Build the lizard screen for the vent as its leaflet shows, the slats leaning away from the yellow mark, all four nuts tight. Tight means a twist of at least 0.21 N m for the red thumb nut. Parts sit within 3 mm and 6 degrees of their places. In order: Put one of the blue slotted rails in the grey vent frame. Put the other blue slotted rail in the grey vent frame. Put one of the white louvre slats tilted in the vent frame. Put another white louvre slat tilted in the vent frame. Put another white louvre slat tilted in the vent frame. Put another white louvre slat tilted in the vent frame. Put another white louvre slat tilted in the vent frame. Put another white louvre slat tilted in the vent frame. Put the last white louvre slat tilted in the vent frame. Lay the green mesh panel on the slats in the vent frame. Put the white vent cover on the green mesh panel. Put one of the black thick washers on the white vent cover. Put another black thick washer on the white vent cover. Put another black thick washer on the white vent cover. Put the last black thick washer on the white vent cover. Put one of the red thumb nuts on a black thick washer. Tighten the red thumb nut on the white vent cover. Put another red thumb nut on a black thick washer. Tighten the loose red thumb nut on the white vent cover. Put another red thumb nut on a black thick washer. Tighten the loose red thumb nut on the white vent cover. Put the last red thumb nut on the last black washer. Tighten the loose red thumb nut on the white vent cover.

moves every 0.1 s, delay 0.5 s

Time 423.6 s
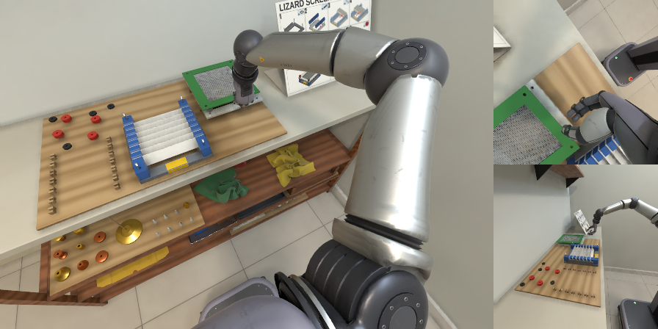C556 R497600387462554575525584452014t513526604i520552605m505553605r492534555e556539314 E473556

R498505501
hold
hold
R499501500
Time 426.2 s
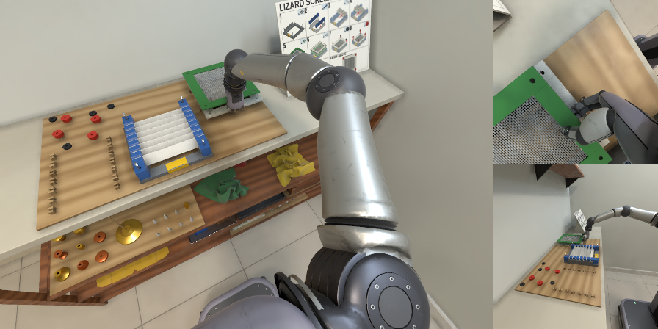C556 R490617401463555575524584451015t513525604i520553605m505553605r492534555e540553321 E473556

Rt500502500i500495500
Rt500505498i499498499m500496498
Rt501513495i498495497m499492496r500500498
Rt502521491i498491496m499489495
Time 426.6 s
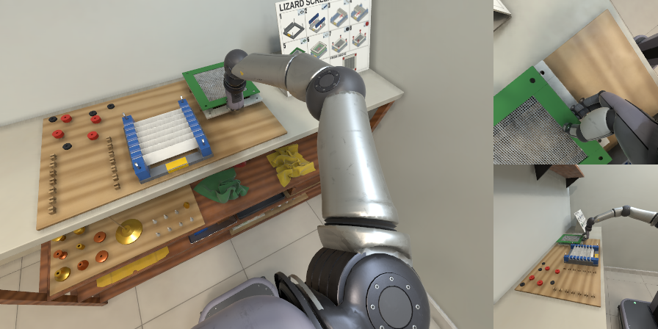C556 R490617401463555575524584451006t513530605i520549605m505548606r492534555e540553321 E473556

Rt503521491i498491496m499489495r500500497
R500498499501500501500
R500498499504500502500i498491496m499489494r500500498
R500497499508500504500r500500498
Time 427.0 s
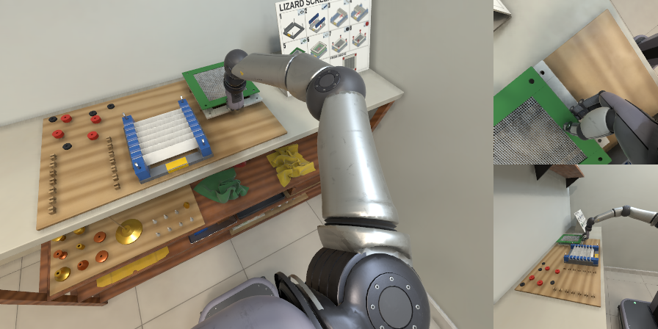C556 R490617401462554575524584451003t513531605i520547606m506547605r492534555e540553321 E473556

R501496498513500506500r500500498
R501495497517500508500
R500494497519500509500r500500498
R500493497520500510500
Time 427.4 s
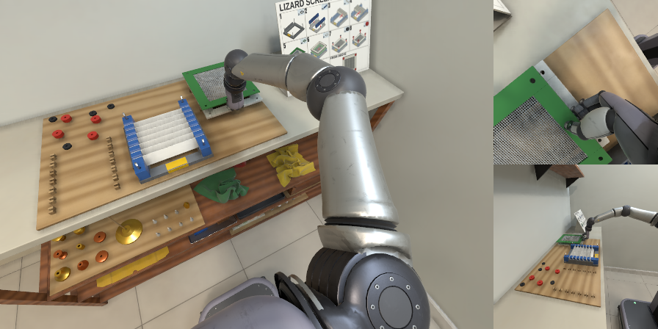C556 R490617401462554575524584452000t512534604i519547605m505546606r492534552e540553321 E473556

R500493497520500510500
R500493497519499510500i499493497r500501498
R499494496518499511500
R498494496518499511500t502520491i499494498m500492496
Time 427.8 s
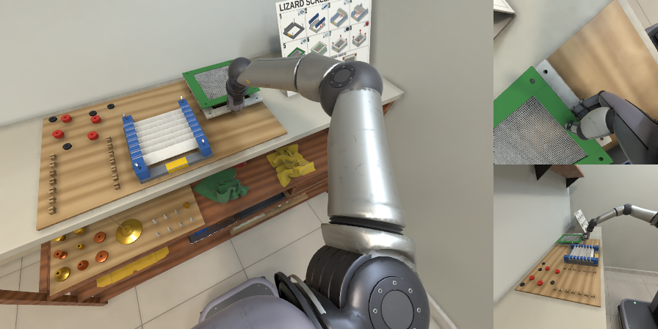C556 R490615402459540582518592465000t512534604i519546604m505546605r492534550e545550320 E473556

R498494497519499511500
R498490498520500511500r499501500
R499488499521500511500
R500481499520500510500
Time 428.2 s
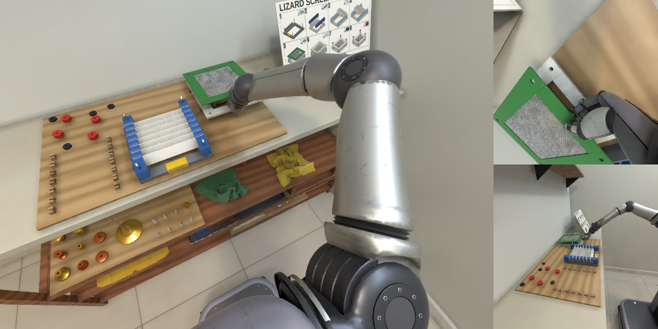C556 R491613402457517589509599486000t513533604i519545604m505545604r492534548e548545318 E473556

R499472497518500508500
R497461494514500506500
R494453489
R488454480
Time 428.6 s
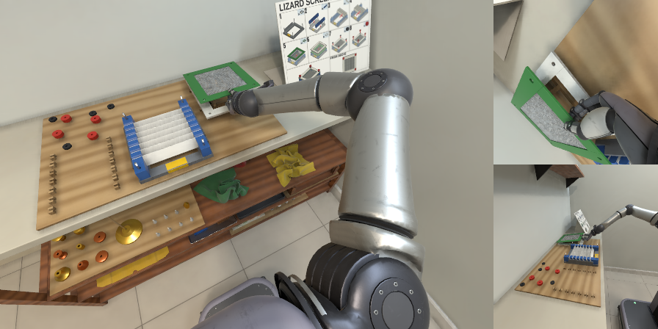C556 R490611401455494589497600505000t513533604i519544604m506545604r491535547e556552318 E473556

R480463467
R474477455501500501500
R469488447500500501500
R467494444
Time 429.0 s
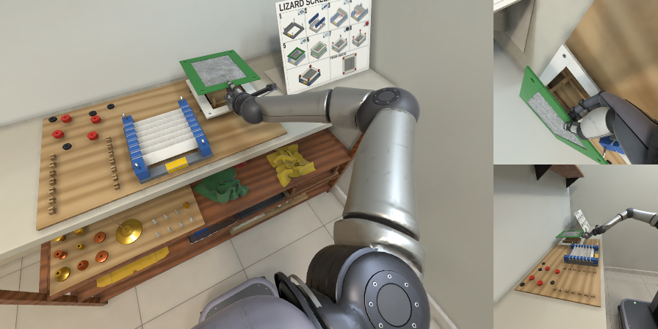C556 R489602400457475587489597522000t513533604i519544604m506545604r491536547e563560317 E473556

R466497443500499501500
R466498443t502521490i499496499m498492497
R466499443
R467499443500500501500
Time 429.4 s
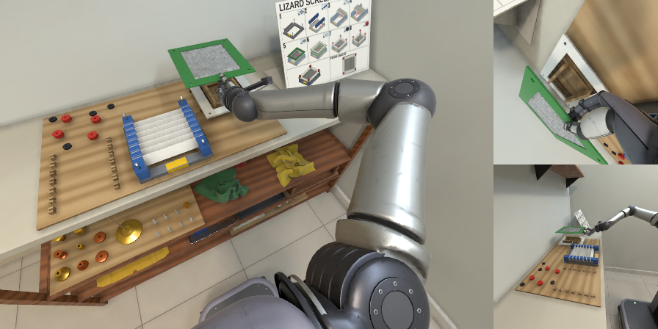C556 R482591388457473586487596524000t513533604i519544604m506545604r491536547e565554316 E473556

R467499442
R466499442
R466499442500500501500
R468503446
